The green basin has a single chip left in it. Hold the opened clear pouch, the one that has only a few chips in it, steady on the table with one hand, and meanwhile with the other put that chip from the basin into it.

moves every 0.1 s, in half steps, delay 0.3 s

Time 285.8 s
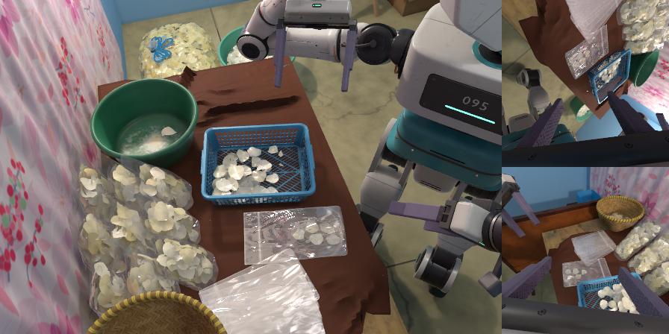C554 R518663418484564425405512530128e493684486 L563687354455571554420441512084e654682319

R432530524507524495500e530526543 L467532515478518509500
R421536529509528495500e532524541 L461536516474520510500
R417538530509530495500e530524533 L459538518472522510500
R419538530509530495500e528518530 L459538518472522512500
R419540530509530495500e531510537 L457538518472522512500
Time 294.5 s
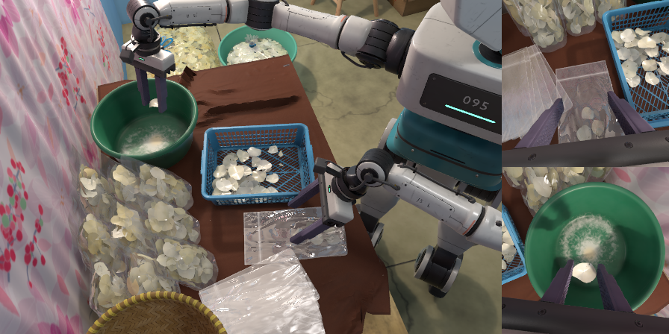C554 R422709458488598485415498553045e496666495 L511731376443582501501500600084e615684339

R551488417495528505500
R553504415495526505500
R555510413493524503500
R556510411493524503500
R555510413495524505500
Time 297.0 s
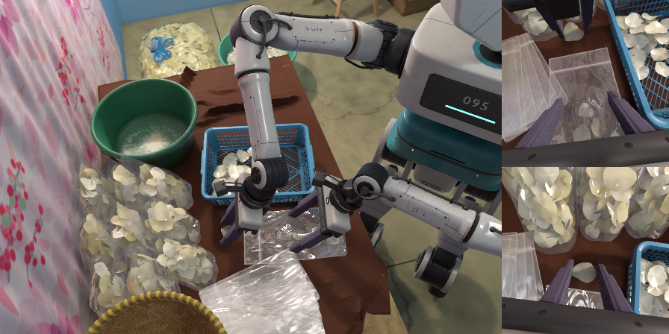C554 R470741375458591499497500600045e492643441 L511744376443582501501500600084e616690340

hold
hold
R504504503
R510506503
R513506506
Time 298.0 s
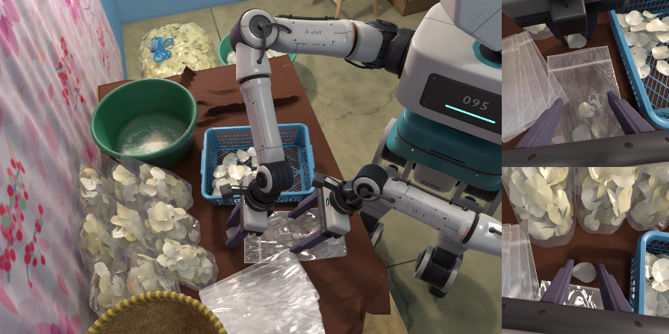C554 R473744376458591499497500600045e492643440 L511744376443582501501500600084e616690340

R508498499
hold
hold
hold
R502502500501500494500
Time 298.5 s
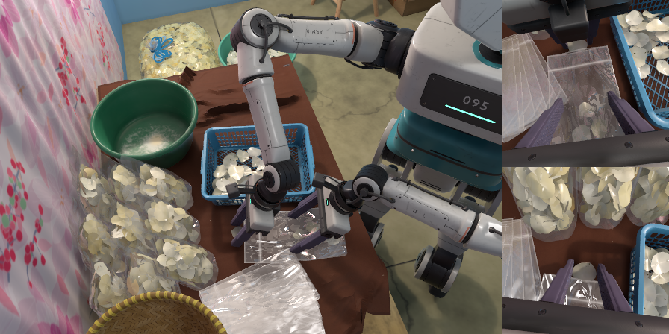C554 R476744376458591499497500600045e493643440 L511744376443582501501500600084e616690340

R504504501500500488500
R504506501499500482500
R506506501500500476500
R506506501502500474500e499500508
R504506499502500474500
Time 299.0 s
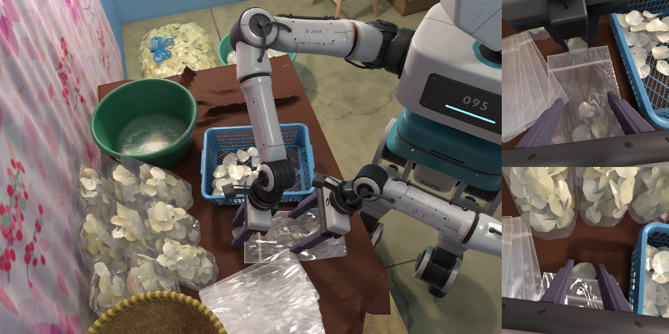C554 R476745376465594499497500600045e492644442 L511744376443582501501500600084e616690340

R504506499500500474500e498504502
R504508501500500474500
R504504501501500480500
R504502501500500486500
hold
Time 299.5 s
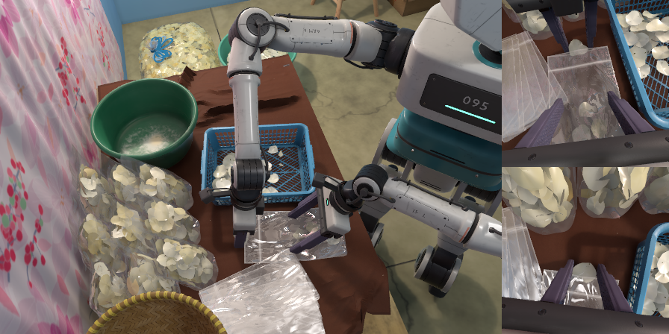C554 R478746376490599500497500600045e491645443 L511744376443582501501500600084e616690340

hold
hold
hold
R500500500500500498509
hold
hold
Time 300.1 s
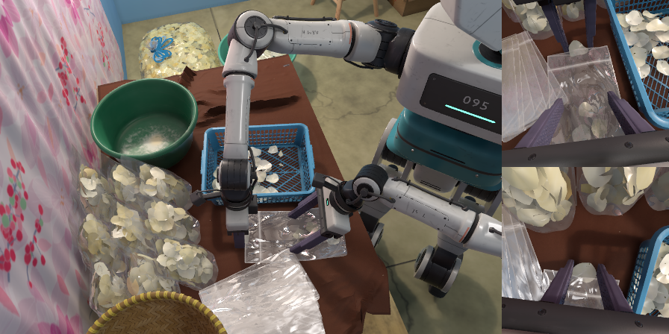C554 R478747376496600500497500600045e490647444 L511744376443582501501500600084e616690340

hold
hold
hold
R490498501e503494492
R480496501e505488491
R472494500500500498500e504494488
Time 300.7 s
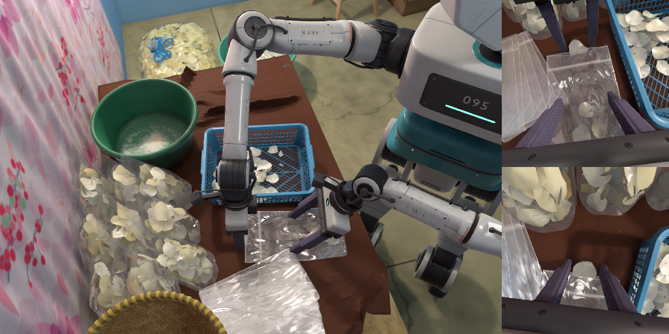C554 R478747376497600500497500600054e490647444 L511744376443582501501500600084e616690340

R468494499501502496500e501502492
R472498500501500496500
R482498499
R492498499
R498500500500500500500
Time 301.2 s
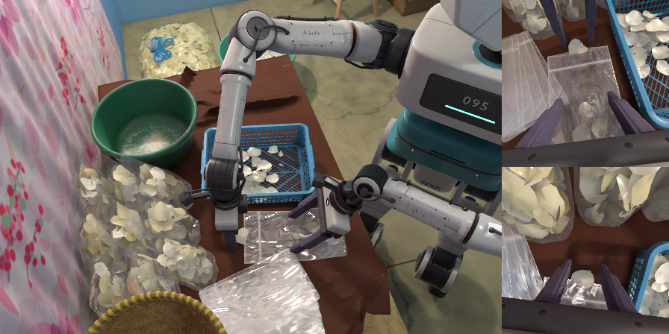C554 R472745376499600500498500600054e491646442 L511744376443582501501500600084e616690340

hold
hold
R498500500500500500497
R496500497
hold
hold
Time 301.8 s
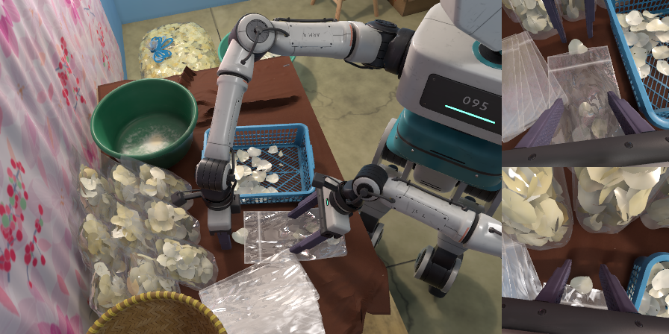C554 R470745376500600500497500600054e491647441 L511744376443582501501500600084e616690340

R500500500500500500497
hold
R500500500500500500497
R502500500
R508500501500500500497
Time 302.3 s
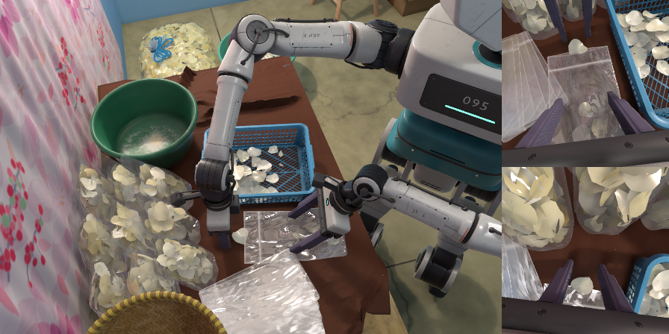C554 R470745376500600500497500600048e491647441 L511744376443582501501500600084e616690340

R512500502
R514500500500500500497
R514500500
R514500500500500500497
R514500500
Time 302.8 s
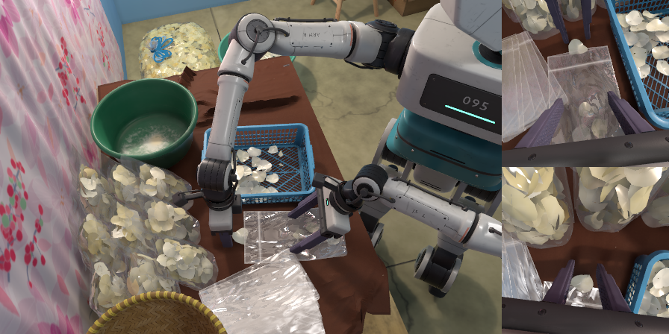C554 R471745376500600500497500600039e491646441 L511744376443582501501500600084e616690340

R514500500500500500497
R512500500
R508500501500500500497
hold
R500500500500500500497
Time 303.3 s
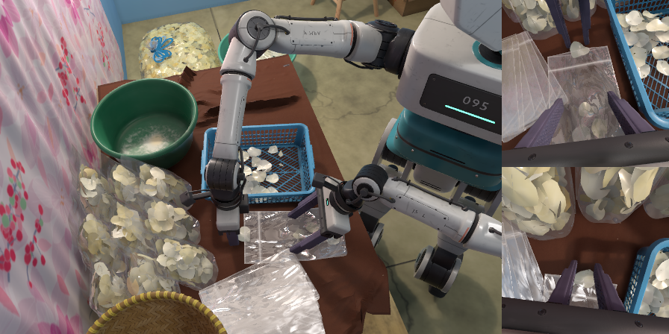C554 R475745376500600500497500600033e491645442 L511744376443582501501500600084e616690340

hold
R500502500500500498497
hold
R500500500500502500497
hold
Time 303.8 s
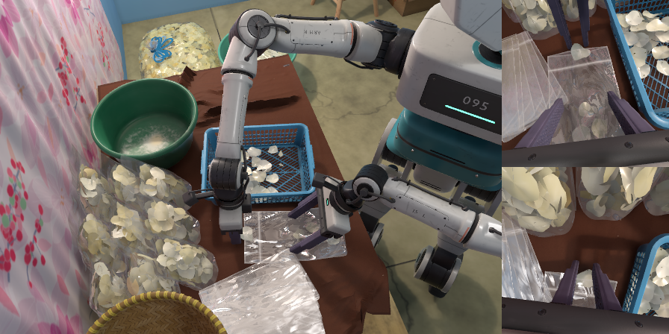C554 R476745376500600500497500600024e491645442 L511744376443582501501500600084e616690340

R500500500500500500497
hold
R500500500500500500497
hold
R500500500500500500497
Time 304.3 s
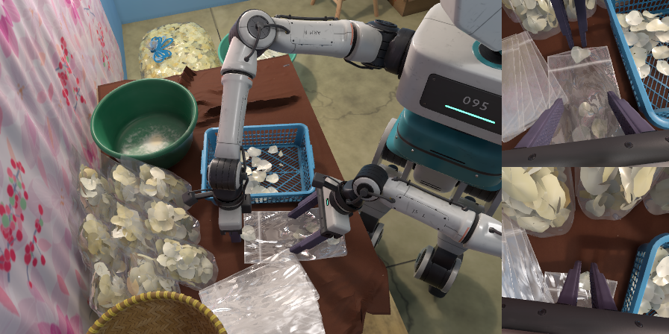C554 R476745376500600500498500600018e491645442 L511744376443582501501500600084e616690340

hold
R500500500500500500497
hold
R500500500500500500497
hold
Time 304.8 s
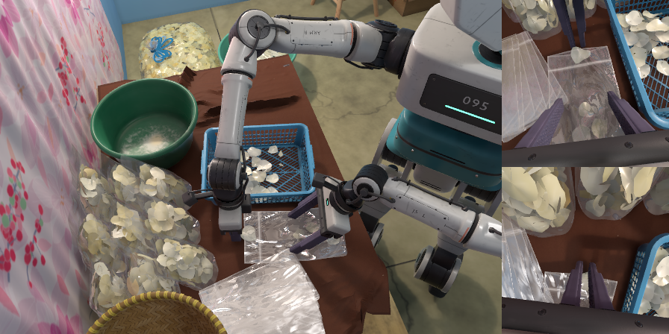C554 R476745376500600500498500600007e491645442 L511744376443582501501500600084e616690340

hold
R502500500499502492500
R506502501500504484500
R508504503500504476500
R510504501500506472500e498518488
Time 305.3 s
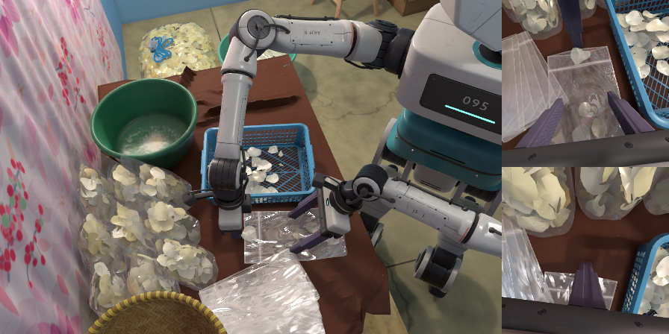C554 R476745376501600500498500600000e491645442 L511744376443582501501500600084e616690340

R512504502500508470500e506504475
R514502500500506474500e509496469
R512500502499506480500e508494475
R510500499498504486500e507494481
R506500499499502492500e504498488
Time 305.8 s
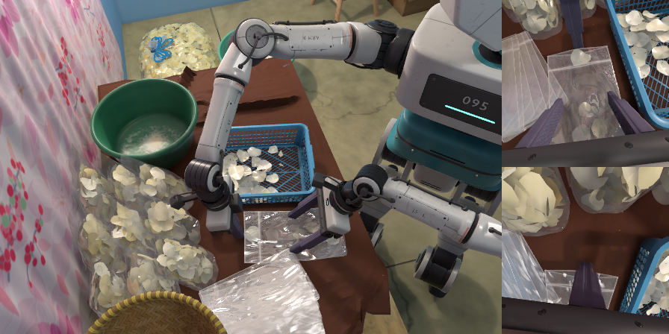C554 R479746377525597499504500600000e492648438 L511744376443582501501500600084e616690340

hold
hold
hold
R504498501
R506498501500500498500
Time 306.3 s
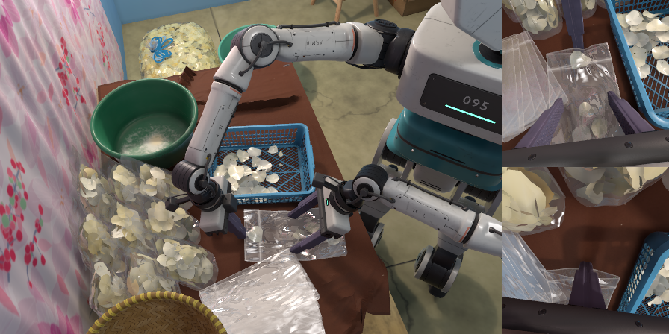C554 R481746377534594498506500600000e492648435 L511744376443582501501500600084e616690340

R508498501
R508498499500500498500
hold
hold
hold
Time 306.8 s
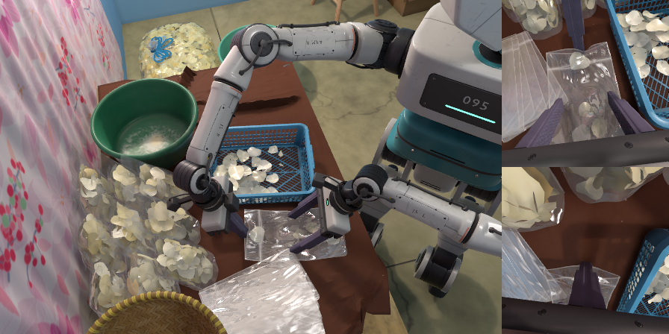C554 R482745377535594498506500600000e492647435 L511744376443582501501500600084e616690340

R494496501499500504500
R488492500500498512500
R480484499501496522500
R472478498502496529500
R468470499501496533500
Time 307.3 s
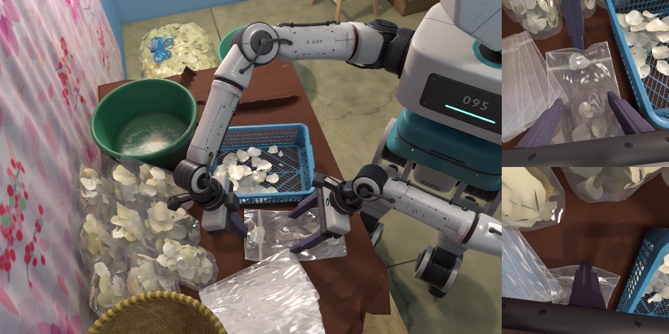C554 R481745377532595498506500600000e493645436 L511744376443582501501500600084e616690340

R468468499501496533500e512462514
R480478499501498522500e504482515
Re501494506
R498500500
hold
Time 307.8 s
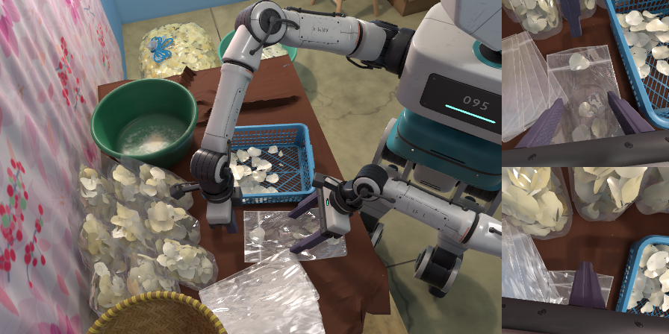C554 R474738377505600500502500600000e496635438 L511744376443582501501500600084e616690340

R500498500500498500540
R498484498499498504540e501494508 L500494500
R496468497501498510540e502490516 L500484500
R494450497501496518540e505482523 L502470500
R495434495500494524540e506476527 L504456501
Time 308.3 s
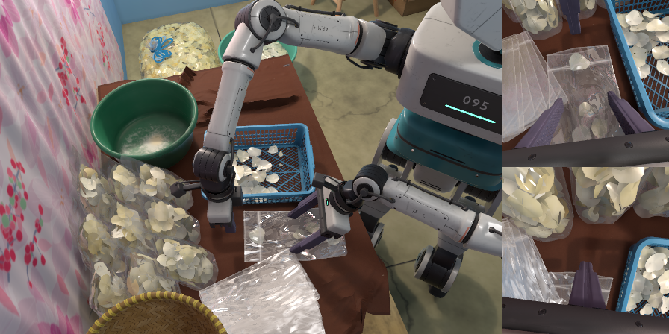C554 R473736376504600500501500600000e496635439 L511744376443582501501500600084e616690340

R499428496500496526540e508474527 L510440501
R502428498500498528524e508476526 L514430502
R506430499500498530500e509480524 L514422500
R510434499500500530500e505486519 L514422498
R508446499500500524500e504490511 L512436500
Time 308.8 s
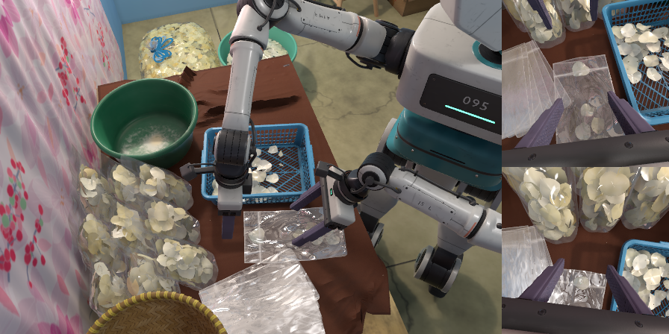C554 R473719376481598500498500600085e498629446 L513731377443582501501500600084e616683338

R504462499500500516500e505488505 L510456499
R502482500e506492501 L504478501
Re502498498 L500492500
hold
R500500500500500500500
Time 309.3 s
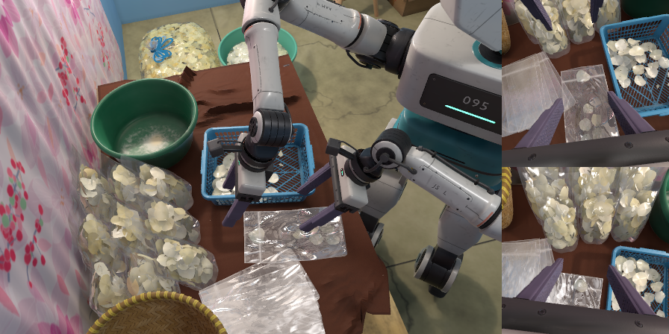C554 R475706375463593499498500600085e499625449 L516716376443582500501500600084e616676336

hold
hold
hold
hold
hold
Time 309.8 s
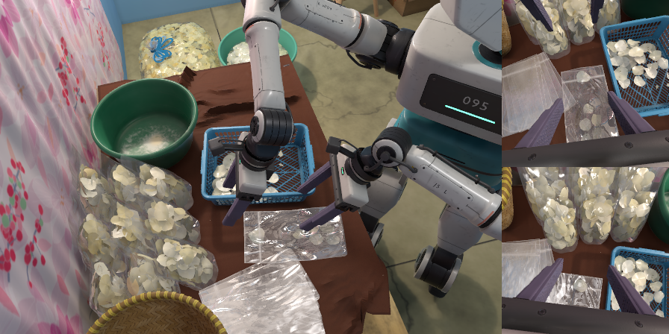C554 R475706375463593499498500600085e499625449 L516715376443582500501500600084e616676336

hold
hold
hold
hold
hold
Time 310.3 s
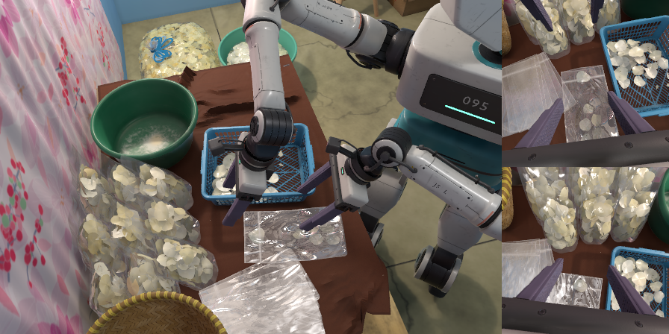C554 R475706375463593499498500600085e499625449 L516716377443582500501500600084e616676336

hold
hold
hold
hold
hold
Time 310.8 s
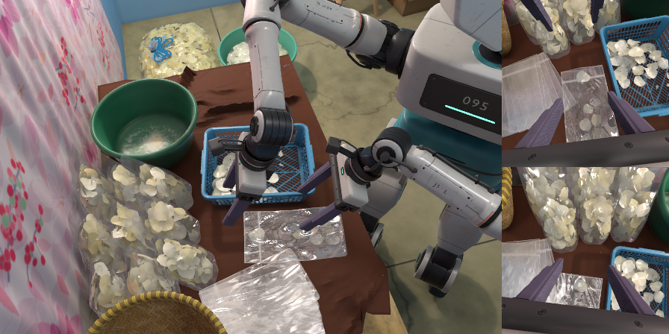C554 R475706375463593499498500600085e499625449 L516716377443582501501500600084e616676336

done
